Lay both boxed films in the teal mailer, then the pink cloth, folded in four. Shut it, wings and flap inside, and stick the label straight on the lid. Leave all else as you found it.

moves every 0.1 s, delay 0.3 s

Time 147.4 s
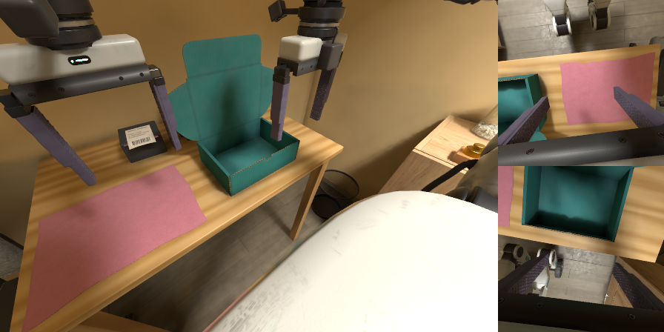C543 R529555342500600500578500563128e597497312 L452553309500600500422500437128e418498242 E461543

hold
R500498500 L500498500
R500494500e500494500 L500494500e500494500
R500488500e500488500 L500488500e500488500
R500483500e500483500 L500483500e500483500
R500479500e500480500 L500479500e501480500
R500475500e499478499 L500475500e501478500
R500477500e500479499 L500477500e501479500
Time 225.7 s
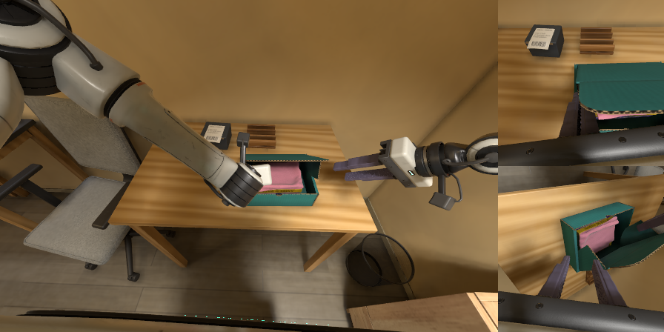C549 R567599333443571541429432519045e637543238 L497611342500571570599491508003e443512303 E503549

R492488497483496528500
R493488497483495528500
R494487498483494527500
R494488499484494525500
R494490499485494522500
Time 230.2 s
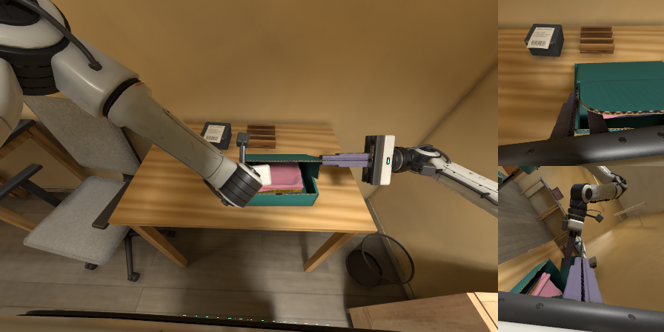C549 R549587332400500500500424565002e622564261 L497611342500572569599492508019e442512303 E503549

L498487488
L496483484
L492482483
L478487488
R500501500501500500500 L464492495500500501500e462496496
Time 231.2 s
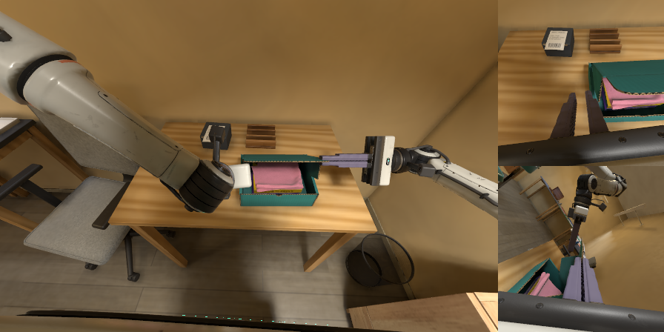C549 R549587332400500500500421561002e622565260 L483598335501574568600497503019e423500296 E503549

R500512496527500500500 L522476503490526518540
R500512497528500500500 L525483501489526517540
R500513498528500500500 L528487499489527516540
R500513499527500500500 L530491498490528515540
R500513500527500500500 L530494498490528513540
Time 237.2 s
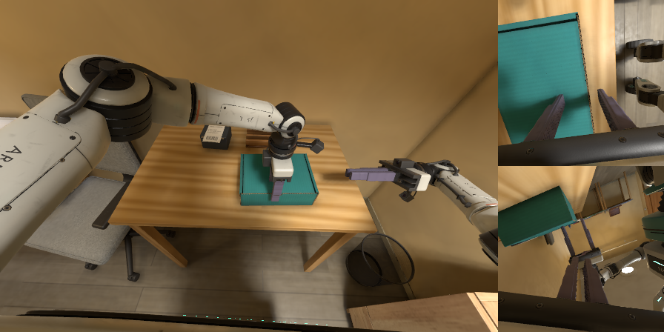C549 R574602332400500500500451413012e610573270 L521624333500600500501500400066e457529305 E503549

R507501516485505476500 L474468519505501499484
R508502515484507474500e522472491 L463475527509501499500e465474499
R509502515485509474500 L457485532514502499500
R509502513487510474500 L455492535517502499500
R509502513487512474500 L455496536518502499500
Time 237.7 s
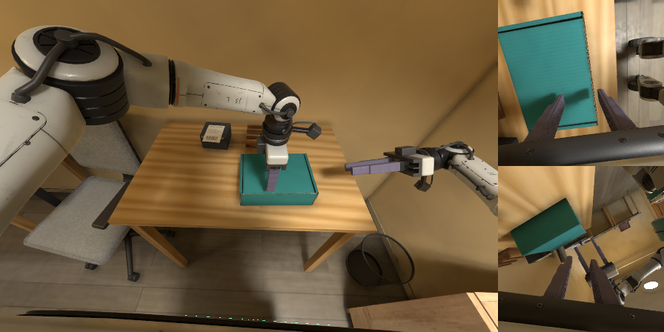C548 R576602338405531502479439424035e618562268 L513610339501600506500506400066e445518305 E503549

R510501513488514474500 L455501537520503499500
R511501513490515475500 L456505537521503499500e461500493
R511500513491516475500 L457506537521503499500e458514494
R512499513492517475500 L458507538520502499500e457526494
R512498514494518475500 L458507539520502499500e461527492
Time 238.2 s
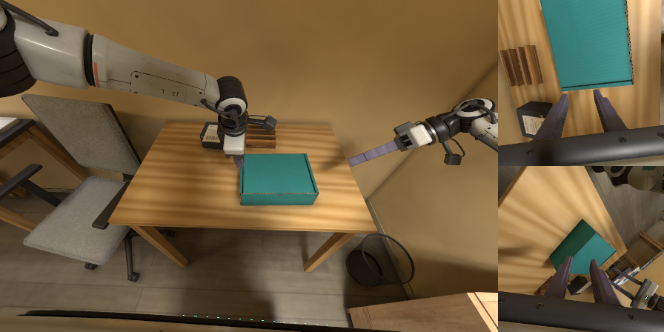C549 R581603346432573507434444449035e624549266 L489608358505592540495540408050e423512301 E503549

R512498514496518476500 L459507538519502499500e466531491
R512497514497517478500 L463507535515502500500e472531491
R511496514498516480500 L468507532512501500500
R509496513500513484500 L478508527508500500500
R508497510501509489500 L487508519505500500500
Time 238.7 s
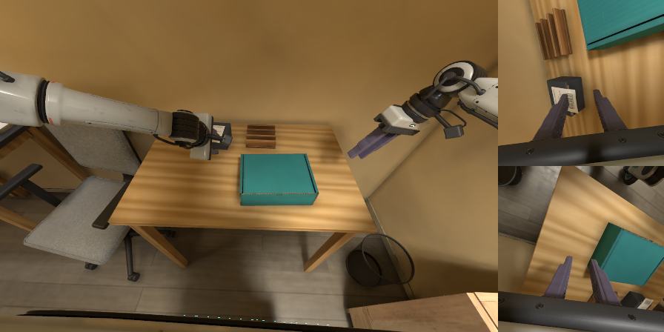C549 R588602353476596512404478481035e620540273 L466612378509572569493569428050e404528297 E503549

R505498505501505494500 L495504510
hold
hold
hold
L504505504
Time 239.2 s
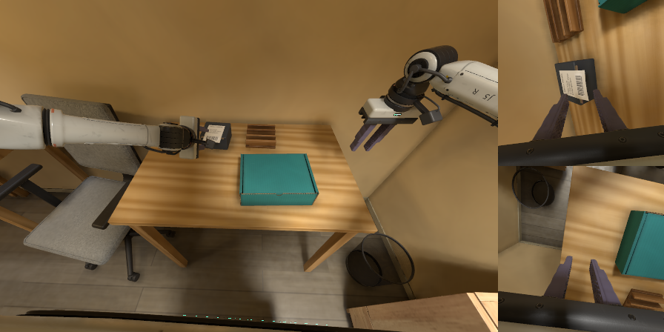C549 R592601358500599514400500499035e616537277 L457615389509564576493577436050e401534296 E503549

L508510508
L509515515
L507518520
L504516517
L502510511
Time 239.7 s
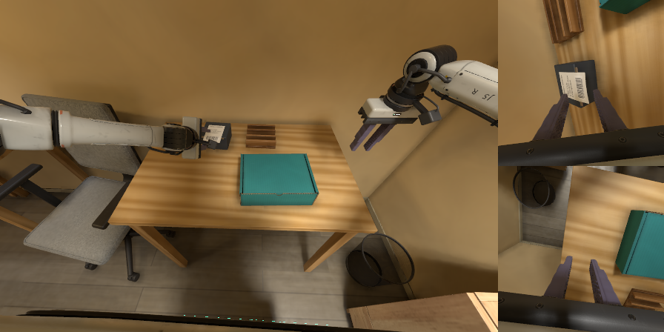C549 R592601358500599514400500499035e616537277 L460618391509564576493577436050e406537298 E503549

R500500500 L501504505
hold
hold
L499500500500500500460
L499500501500500500460
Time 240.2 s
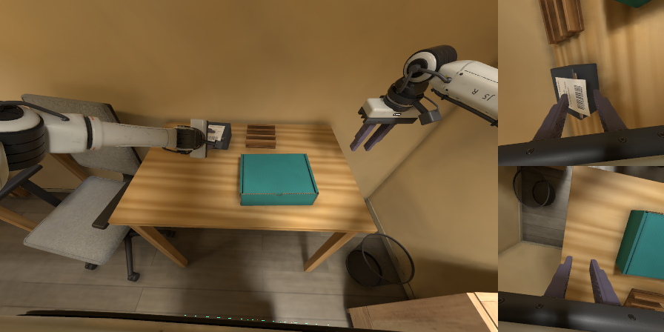C549 R592601358500599514400500499035e616537277 L462624398509564576493576436050e411541301 E503549

L500500501500500500460
hold
L500500499500500500460
L500499500
hold
hold
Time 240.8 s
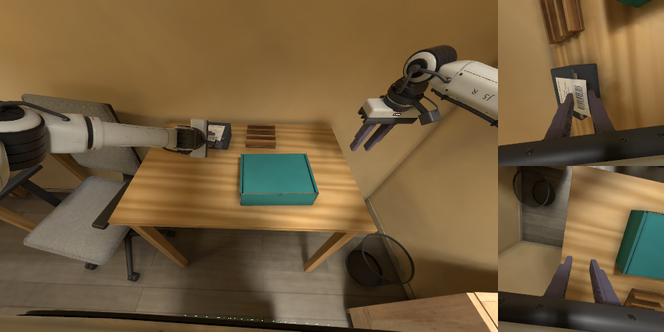C549 R592601358500599514400500499035e616537277 L462624398509565576492576436010e411541301 E503549

hold
hold
L500499500
L500495501
L500489504
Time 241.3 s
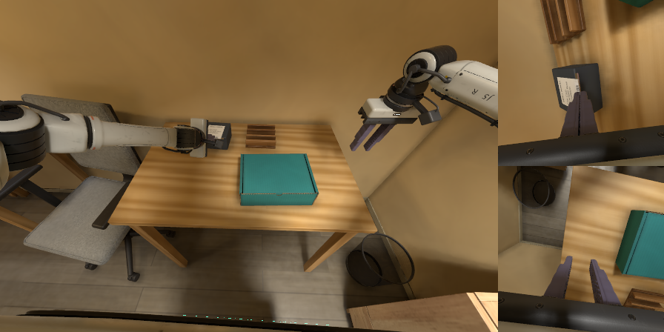C549 R592601358500599514400500499035e616537277 L462623398509564576493577437000e411541301 E503549

Re500501500 L500485507e504488502
L501484508e504487502
Re500501500 L501483507e503487501
L500474503
L501468500
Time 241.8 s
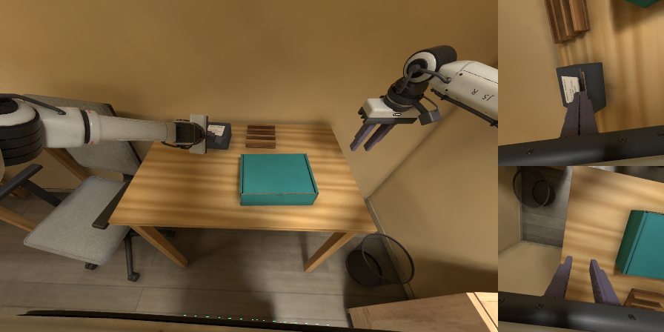C549 R592601358500599514400500499035e616538277 L462619400509565576492576436000e412537301 E503549

L506460495
L513458489500499500500
L523469483500498500500e506477499
L533482478500497501500
L538490474500496501500
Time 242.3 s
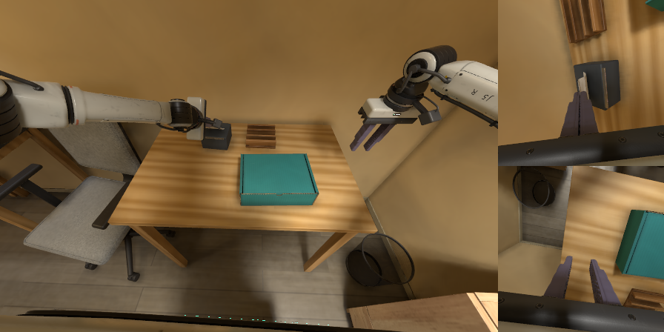C549 R592601358500599514400500499035e616538277 L464602400509564576493577436000e411525300 E503549

L539493472500496500500
L539494472500497500500
L539495473500497500500
L539495473500496500500e531493505
L540496472500496500500
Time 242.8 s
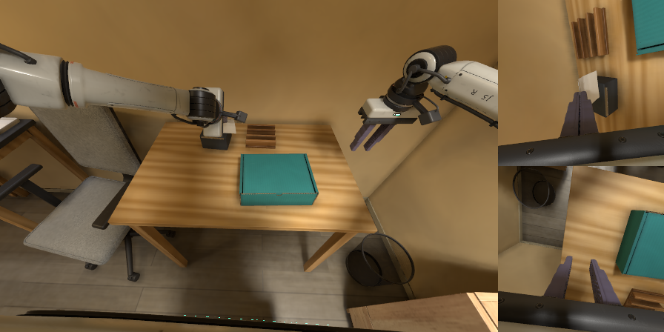C549 R592601358500599514400500499035e616538277 L482593387504564577496577436000e421519302 E503549

L540497472500497500500
L540501472
L539504472500499500500
L538506473500499500500
L534506477
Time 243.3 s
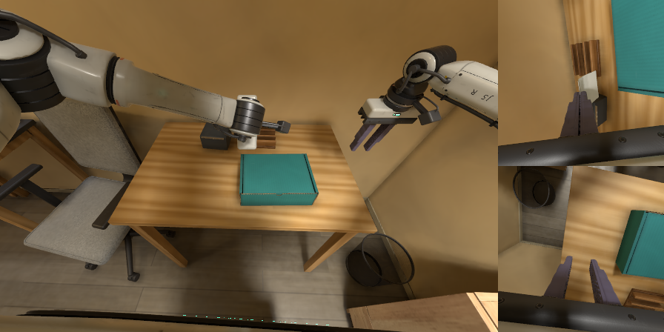C549 R592601358500599514400500499035e616538277 L504591372500564577500577436000e439518305 E503549

L527506481
L519504487
L512503492
L506502496
hold
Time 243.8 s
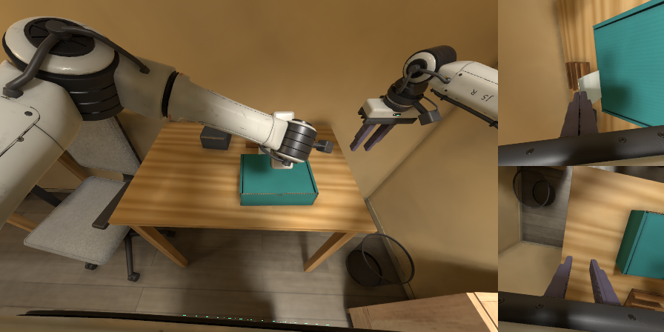C549 R592601358500599514400500499035e616538277 L522594359499564577501577436000e454522304 E503549

hold
hold
R495502500 L500504500
R488504501 L501509500
R481507502 L503515498
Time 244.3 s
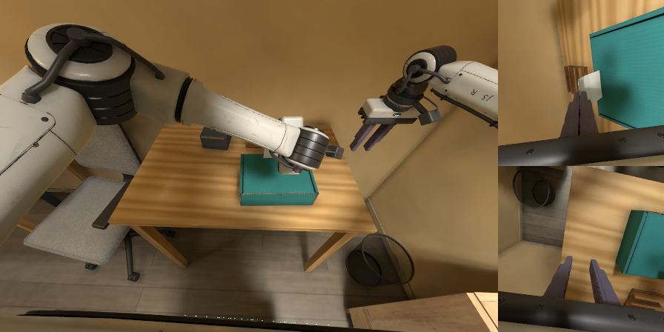C549 R592601358500599514400500499035e616538277 L524595357499564577501577436000e456522304 E503549

R476508503 L503517495500501500500
R474508503 L502515489e506503499
R474508503 L500513484e505502499
R474508502 L500512482
R474508502 L500514483
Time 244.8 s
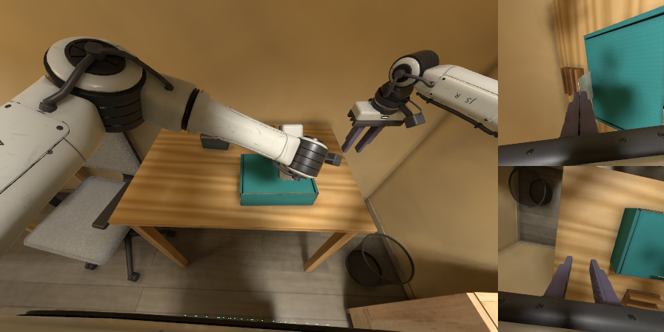C549 R583604359500599514400500499035e612540281 L525601356499564577500577436000e458525304 E503549

R474509503 L500514485
R475509503 L500516486
R475508503 L500518488
R474508503 L501518490
R474509502500500500500 L500518492
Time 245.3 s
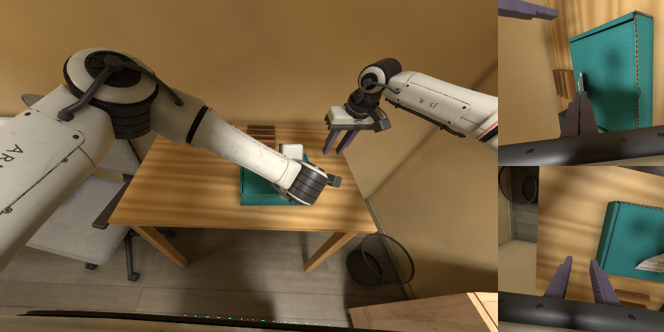C549 R568608360500599514400500499035e605542286 L525609347500564577500577436000e461529304 E503549

R475509502 L500516494
R477508502 L500513496
R477507502 L500509497
R471506501
R464506501
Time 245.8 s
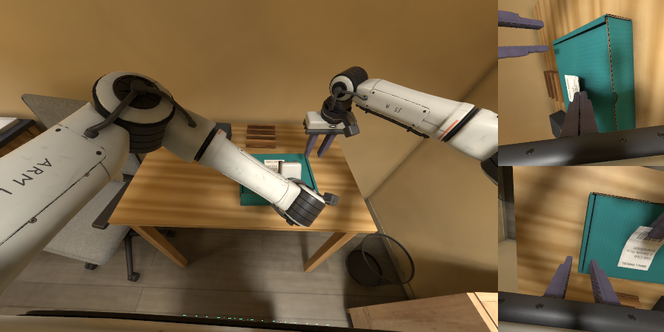C549 R554613362500599514400500499035e597544291 L525618342500564577500577436000e463535303 E503549

R458506500 L499500500
R457508500
R464512500
R474515500
R484515500 L500500500
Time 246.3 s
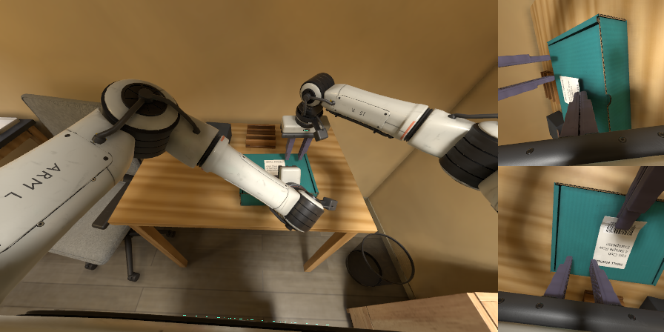C549 R536617362500599514400500499035e583546296 L525620342500564577500577436000e464536303 E503549

R492512500 L500500500500499500510
R497507500 L500499500500500500509
hold
L500499499
R499504499 L500498499
